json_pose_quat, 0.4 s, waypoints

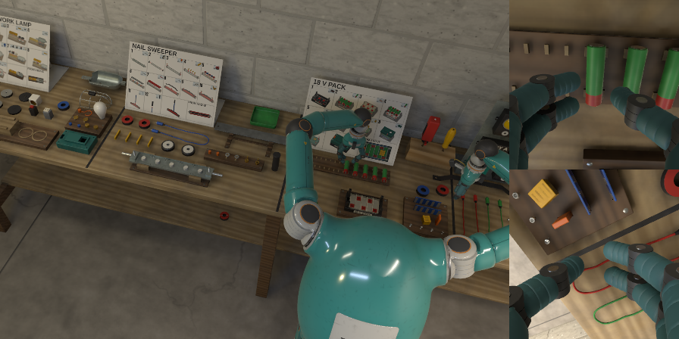R 424 -300 166, 0 0 -100, 91 -41 0, 15, tips 0 -17 145, 12 16 147, -12 16 147. L 573 99 66, -1 -1 -100, 0 -100 1, 24, tips 0 22 145, 12 -19 146, -12 -20 147. Base. Camera -785 262 1485, 64 11 -76, 23 -97 6
{"right": {"position": [0.424, -0.300, 0.166], "rotation": [0.001, 0.840, 0.543, -0.001], "gripper": 0.015, "thumb": [0.000, -0.017, 0.145], "index": [0.012, 0.016, 0.147], "middle": [-0.012, 0.016, 0.147]}, "left": {"position": [0.573, 0.099, 0.066], "rotation": [0.003, 1.000, 0.001, -0.005], "gripper": 0.024, "thumb": [0.000, 0.022, 0.145], "index": [0.012, -0.019, 0.146], "middle": [-0.012, -0.020, 0.147]}, "base": [0.000, 0.000, 0.000]}

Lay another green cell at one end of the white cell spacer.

{"right": {"index": [0.012, 0.015, 0.147], "middle": [-0.012, 0.015, 0.147]}, "left": {"position": [0.573, 0.098, 0.027], "index": [0.012, -0.020, 0.147]}}
